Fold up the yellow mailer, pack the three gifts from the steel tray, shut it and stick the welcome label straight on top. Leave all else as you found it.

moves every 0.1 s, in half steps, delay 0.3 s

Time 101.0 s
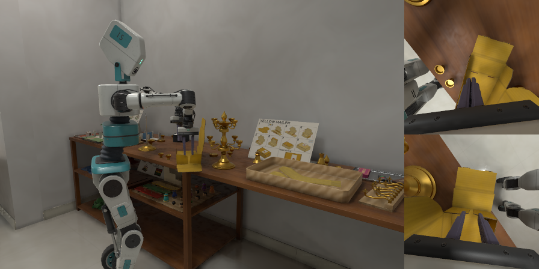C510 R478604655500600500401500490038e481513584 L460593717502597476583512555002e389509757

L527500538486468505500
L530504537486468505500
L532506535487468503500
L534504536487468503500
L534506534486468505500
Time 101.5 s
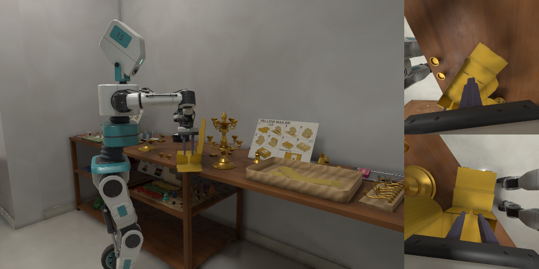C510 R478604655500600500401500490038e481513584 L465592728507593465562523575000e388512757

L535506532486468505500
L534506534487466503500
L536506534487466503500
L537508531487468503500e521512491
L538512522487468503500e521512491
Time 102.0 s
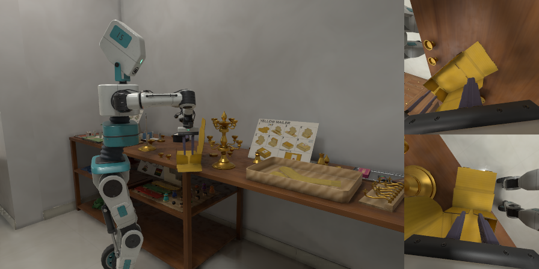C510 R478604655500600500401500490038e481513584 L473593737515589457539535585000e391515756

L541518511487466503500e521516491
L544528497486468505500
L551542478487470503500
L551554462489472501500
L543552464494482500500
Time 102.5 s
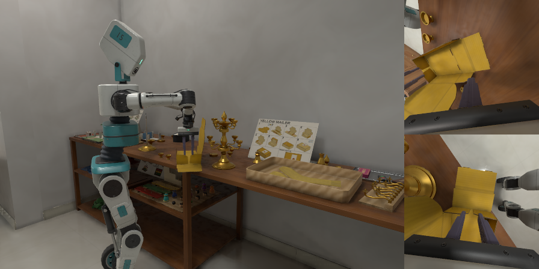C510 R478604655500600500401500490038e481513584 L484596743527583452507548587000e398521753

L527540474496492501500
L514524487
hold
hold
hold
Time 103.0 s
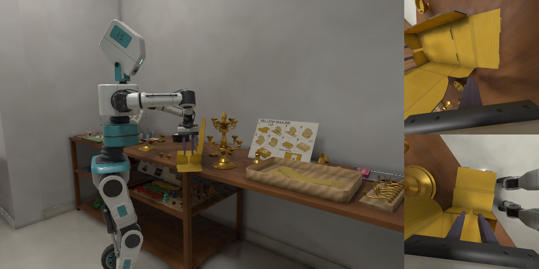C510 R478604655500600500401500490038e481513584 L494607735534580451491555583000e403528749

hold
hold
L503504503
hold
hold
hold
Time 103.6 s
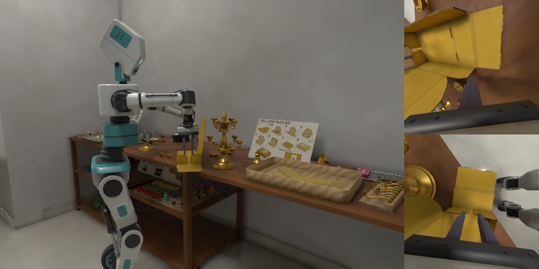C510 R478604655500600500401500490038e481513584 L494608735534580451491555583000e404529748

L515522490
L528540479
L529546475
L518538480502498499500
L489522489505496497500e473492524
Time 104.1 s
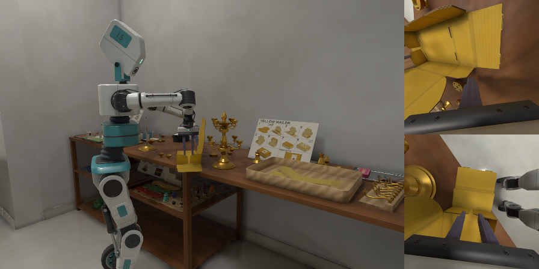C510 R478604655500600500401500490038e481513584 L496611734534580451492555583000e408532744

L459506498505496495500e438470554
L444498500506496493500
L439498490510496494500
L440496478515496498500
L446494461520500501500
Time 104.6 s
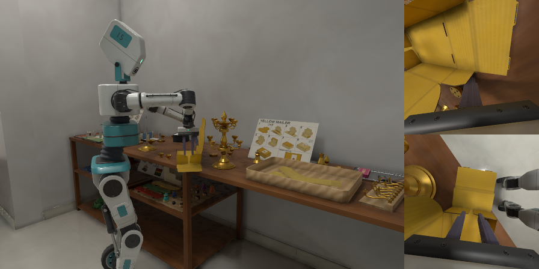C510 R478604655500600500401500490037e481513584 L495617730537581454491553585000e404531748

L456498449524502504500
L472500441526500505500e520444493
L486502434526500505500e540458482
L503502433524500504500e548480475
Re500500500 L519502437520500503500e548506473
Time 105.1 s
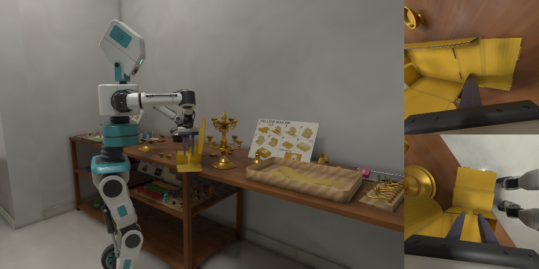C510 R478604655500600500401500490038e481513584 L479616721539587471490536593000e393515756

L538500444516500502500e553524471
L552500452514500502500
L541502469
L520502489502500501500
L504502501
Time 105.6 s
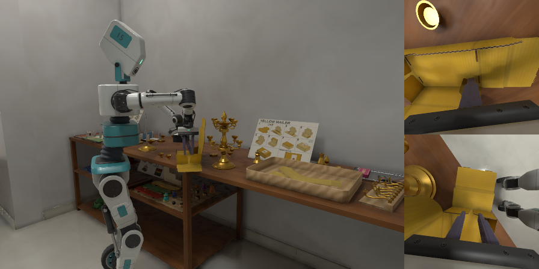C510 R478604655500600500401500490038e481512584 L483616705537592488489517598000e407515747

hold
hold
hold
hold
L501498502
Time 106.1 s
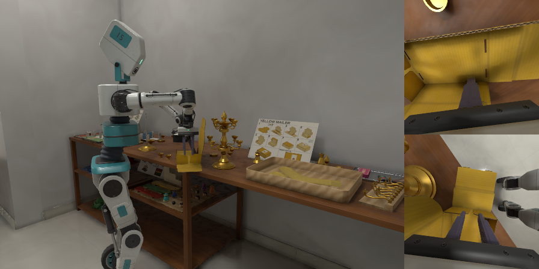C510 R478604655500600500401500490038e481512584 L487616702537592491489514598000e409516746

L489468503501512502500
L474428504503528505500
L465414505505536505500
L463424507505538505500
L464448509505538503500e464468517
L465470514506538502500
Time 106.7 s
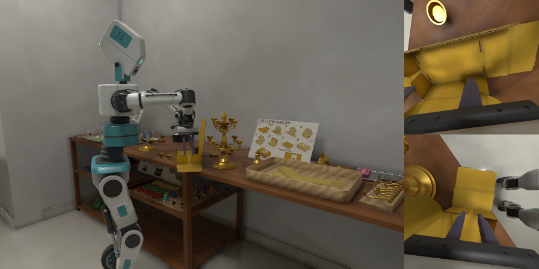C510 R478604655500600500401500490038e481512584 L483605703534593487502513599000e406511748

L464484517508538502500
L464492519508538500500
L466496520507536498500
L466496520506536500500
L466496520506536500500
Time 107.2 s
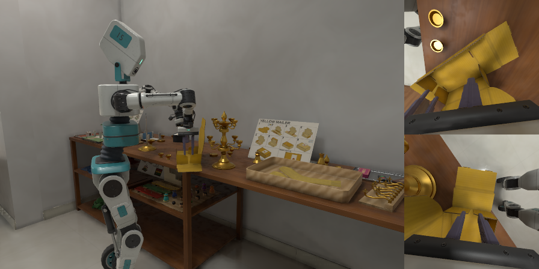C510 R478604655500600500401500490038e481512584 L473594706527595483537506593000e395505754

L466496518507538498500
L466496520509538498500
L466498520509536498500e473496507
L467500522506536500500
L466504526506536500500
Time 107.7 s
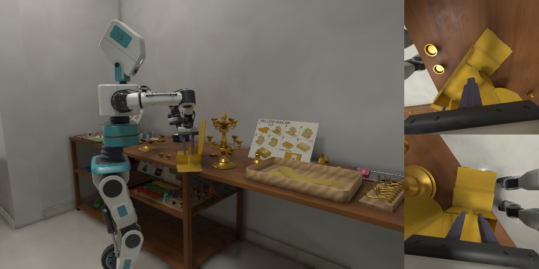C510 R478604655500600500401500490038e481512584 L462593712523595480569499572000e384506758

L466508528506536500500
L467512531507538498500
L468514535507538498500
L468514537509536498500
L469522533506536500500
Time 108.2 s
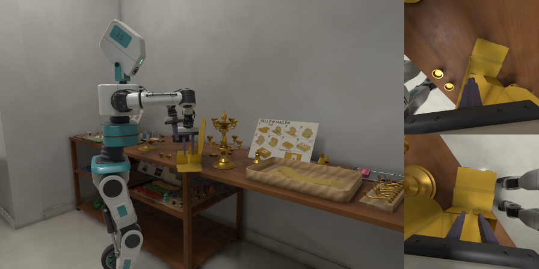C510 R478604655500600500401500490038e481512584 L453594719518596479589493544000e375507761

L472534528506534500500
L483548518504524499500e500508500
L495556505502512499500
L502540499
L502518499
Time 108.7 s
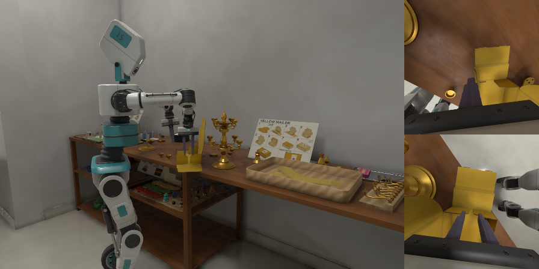C510 R478604655500600500401500490038e481512584 L444602727513597480598490514000e369510762

hold
hold
hold
R505512497 L505524495
R507510498 L508546492
L506554491
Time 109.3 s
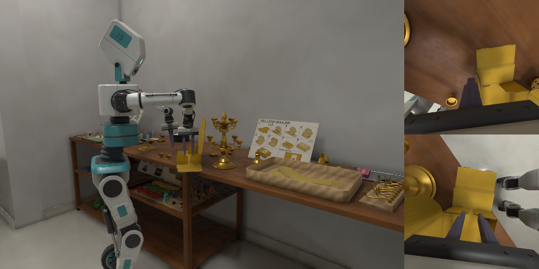C510 R478604655500600500401500490038e481512584 L444607726513597480599489513000e371511762

R507512498 L510544492
L532524498501500502500
L553504504501502504500
L560494499498502506500
L556492490498502508500e565498480
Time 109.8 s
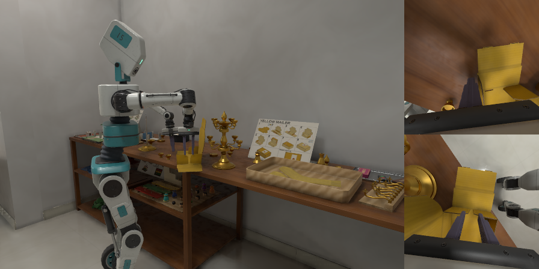C510 R478604655500600500401500490038e481512584 L447617724512597480599490513000e379515760

L552494476499502510500e572496471
L549496463499502512500
L539500452496502514500
L527502445495502511500
L512500437496502509500
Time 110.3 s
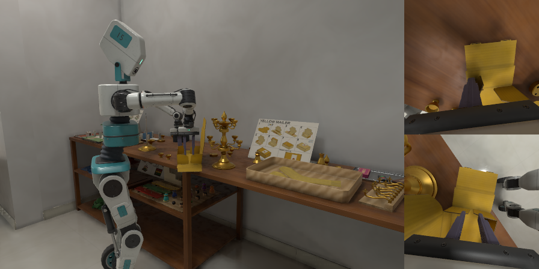C510 R479604655500600500401500490038e481512584 L461616721504598479599498511000e397516754

L497500431496502509500e533502478
L479500432495502505500e510492492
L463502443494500500500
L471502468
L489502489
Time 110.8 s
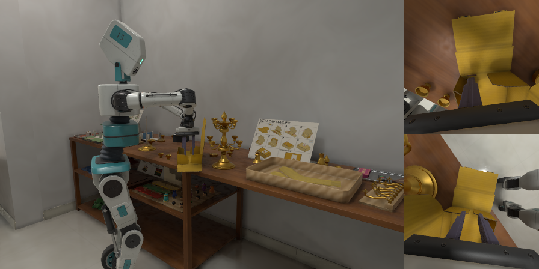C510 R479604655500600500401500490038e481512584 L465616707494597476599508509000e406517748

hold
hold
hold
hold
hold
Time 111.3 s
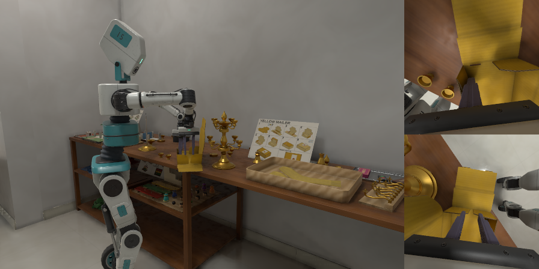C510 R479604655500600500401500489038e481512584 L460616699494596473599508509000e405517749

L502494501
L511462505
L520428511502500499500
L522420520510500494500e493450502
L518430527519498491522e492442500
L524452535525498492500
L534472542528498497540
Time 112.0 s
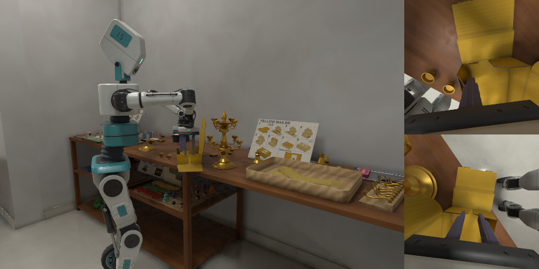C510 R479604655500600500401500490038e481512584 L462608700495596474599508509000e404513749

L537490541525500500500
L532498535520500501500
L519504522
hold
hold
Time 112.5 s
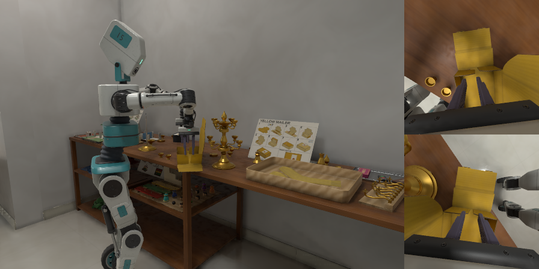C510 R479604655500600500401500490038e481512584 L470596711500600497599500510040e408502745

hold
hold
L508524502502500501496
L514546502502502501490
L510546501500502500500e515520491
R501508496 L504532501498500499476e507510496
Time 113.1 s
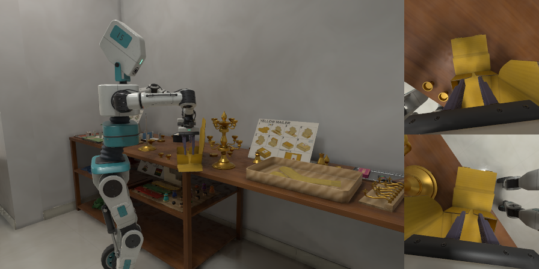C510 R479604655500600500401500490038e481512584 L472596712500600500599500511040e409503744

R499492498 L500524500
R497476495500502500485 L498524499
R494472482503516503500 L498526499
R495478465507530506471 L498526501
R499486458507534506500 L498526501
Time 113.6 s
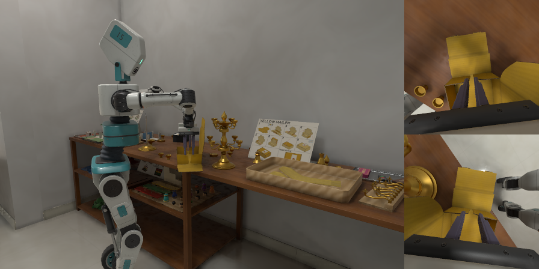C510 R479603655500600500401500490039e481512584 L474605712500600500599500510014e412507743

R499490456506534508478 L498526501499500502503
R498494460506536508500
R500498461506536508495
R502502461506534508500e492496442 L496524501499500502503
R502506461506534508500
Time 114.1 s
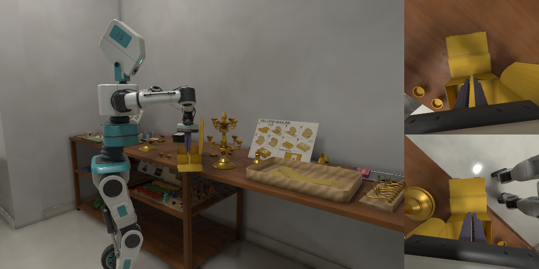C510 R477597646497600506401496514004e482509570 L474606712501600500599499510012e412507743

R501506463507536506500
R501508463507536506500
R503510464506536508500
R503510464506534508500
R503510464507534506500
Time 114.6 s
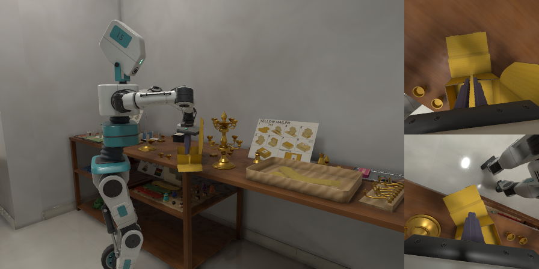C510 R477597635494599514412488546000e479509554 L474606712501600500599499510012e412507743

R503510464507536506500
R503512464506536508500
R503512464506534508500
R505514466507534506500e471504453
R507520467507534506500
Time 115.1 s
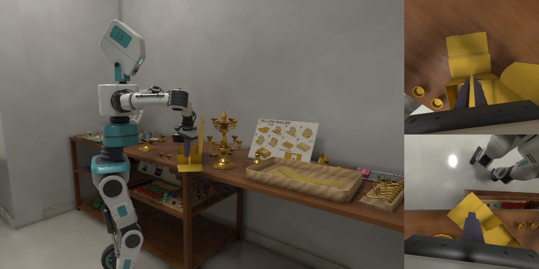C510 R477600624495597524435479573000e472513535 L474606712501600500599499510012e412507743

R510526470506536508500
R512532470506536508500
R515542475507536506500
R517554482507534506500
R517574492505528505500
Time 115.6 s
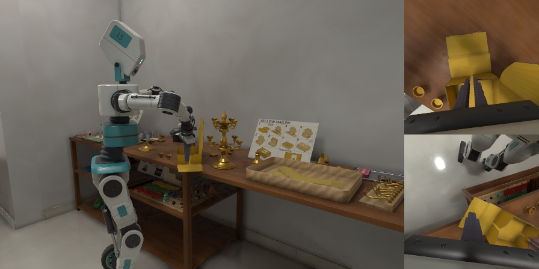C510 R478605614498595532464470589000e464516523 L474606712501600500599499510012e412507743

R512588501503522503500
R506574508501512502500e517526523
R504550509502504501500e513518520
R502524507e509508515
Re501502502
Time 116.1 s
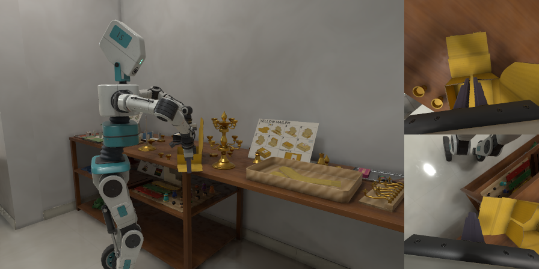C510 R481623611503593536490465593000e465524524 L474606712501600500599499510012e412507743

hold
R502502501
hold
hold
L498524501
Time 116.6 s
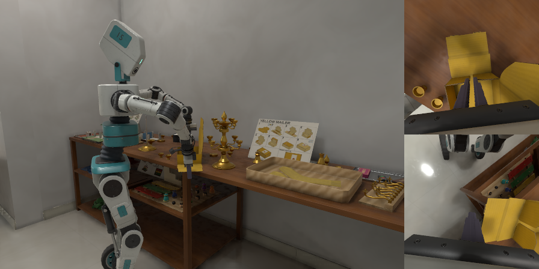C510 R481627612503593537490464593000e465525526 L474606712501600500599499510012e412507743

hold
R503502503
hold
R503502503
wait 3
R498504522
R496502540498502501500
R499480537493502502500
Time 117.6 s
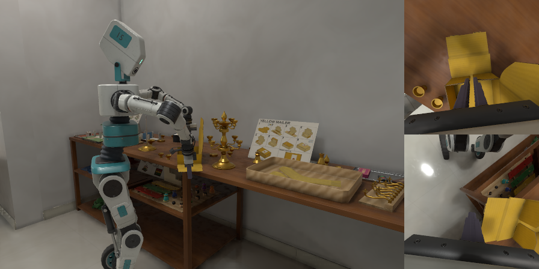C510 R482627612503593537490464593000e466525526 L474606712501600500599499511012e412507742

R502456523487500503500
R506434524483498502500
R508426533481498501500e530460549
R506422539476500498500e537450570 L496526501
R506420547470500494540
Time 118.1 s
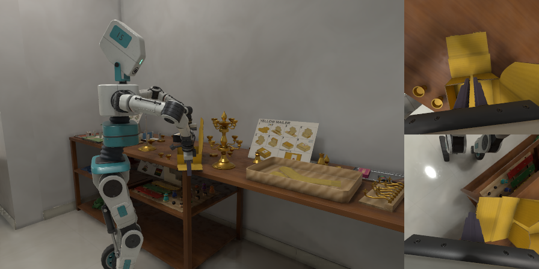C510 R481621618502596529492471595000e471522534 L474605712501600501599499511012e412507742

R504432557471500486540
R499446566475502479540
R498460572485502477540
R495470575497500481540
R496480578509500488535e502490563
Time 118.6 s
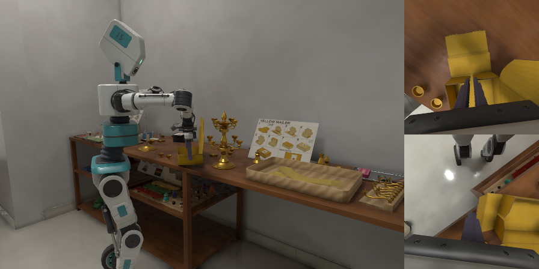C510 R482602630509599506490495599000e480510558 L474606712501600500599499511012e412507742

R496490578518500496500e500496539
R496502569523500500500
R497514559526500503500
R498524545524500502500
R499530535520500503500
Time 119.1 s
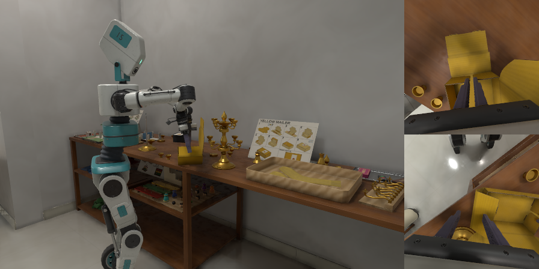C510 R480595650522597510490492599066e482508573 L474606712501600500599499511012e412507742

R502536523507500504500
R504538516495498503496
R508538510487498503500
R509538504482500504488
R509540498480500505500
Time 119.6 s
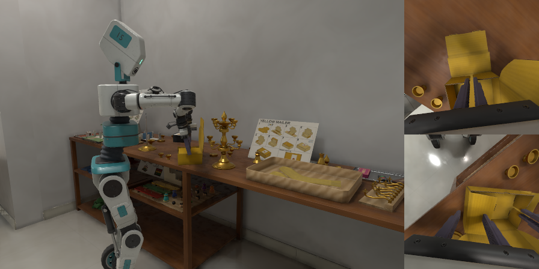C510 R479602659519595524491478597066e482515574 L474606712501600500599499511012e412507742

R510540492480500507483e496508540
R511536489479500509500 Le502508499
R512530485481500509460
R508520484488500507460
R507510481495500503475
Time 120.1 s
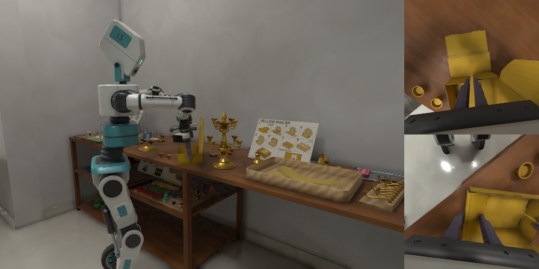C510 R481612659514599508491493599044e481518585 L474606712501600500599499510012e412508742

R507510481
hold
hold
L495520505
L495500505
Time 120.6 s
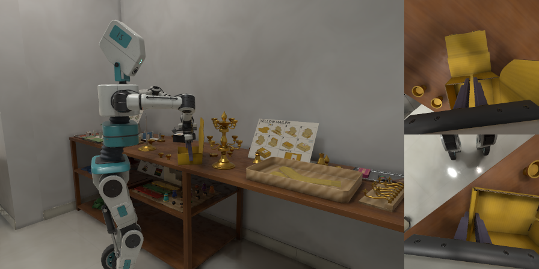C510 R482613657510599504490497599015e481519585 L474606712501600500599499510012e412507742

L493478502499498502516
L493458496493486502500
L494448490487474501528
L494460484485468500500
L492476477484466500519
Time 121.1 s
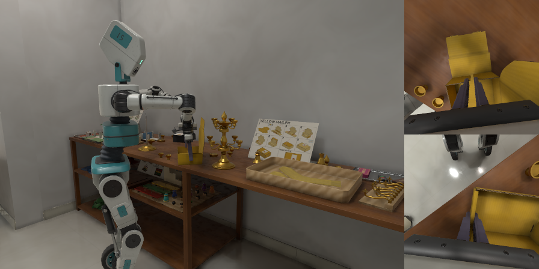C510 R482613656510599501490500599009e481518585 L473602712500600499599500512015e410505744

L493484471484466500500e482492512
L494490469484468500515
L494496469485468500500
L494498467484466500515
L494496467484466500500
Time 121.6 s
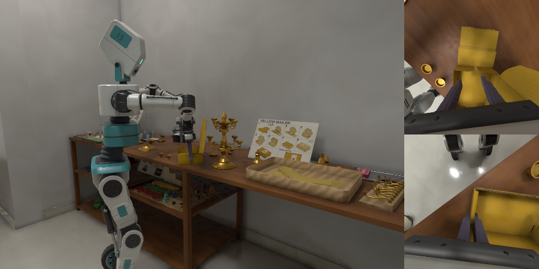C510 R482613656510599501490500600009e481518586 L471594706503599486591503541068e404503748

L492496467484468500514
L492496467484468500500
L494496467484468500513e483494508
L494498467485468500500e486494507
L497500466485466500509e485500509
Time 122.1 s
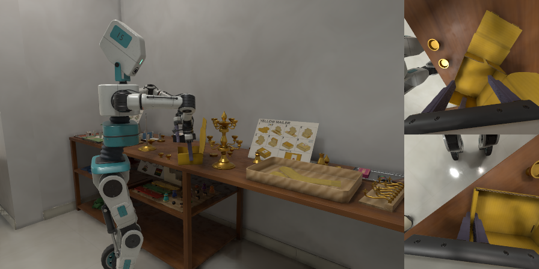C510 R482613656510599501490500599009e481518586 L469592699510596474576510565102e400504751

L498502467484466500500e488504507
L500506467484468500503
L505512466484468500500
L509516465484466500500
L512520464485466500500
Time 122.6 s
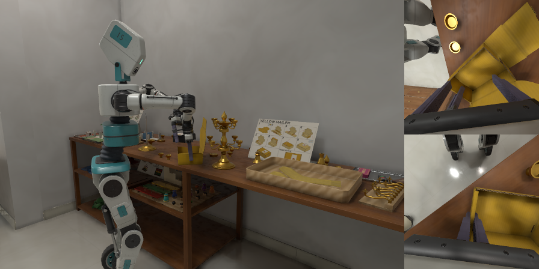C510 R482613656510599501490500599009e481518586 L467592689521591464549522584127e396503753

L514524462486468498500
L514534456484468498500
L513542452485470500500e528538489
L510542455490482499500
L509538467494492498500
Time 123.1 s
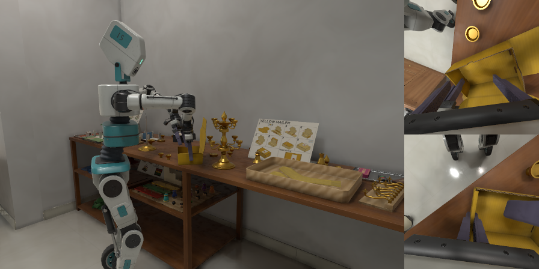C510 R482613656510599501490500599009e481518586 L469596680532586461525532591127e398505752

L505522483
hold
hold
hold
hold
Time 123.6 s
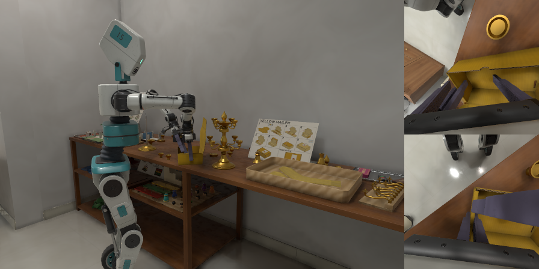C510 R482613656510599501490500600009e481518586 L471605670538583459511540591127e405514749

R503516495500502500507 L501512504502500501500
R503520495 L500520506506500502500
R503524495 L500524506508500502500
R503526495 L502526509512498503500
R503528495 L501534511515498504500
R503522497498502499507 L501540513518498503500
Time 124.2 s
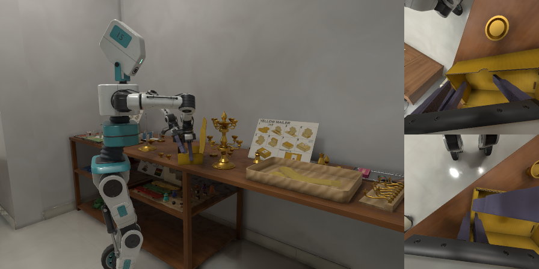C510 R482613656510599502490499600009e481518585 L471607670538583460512538592127e405514749

L500542515518498503500
L500544515519498505500
hold
L500544515
hold
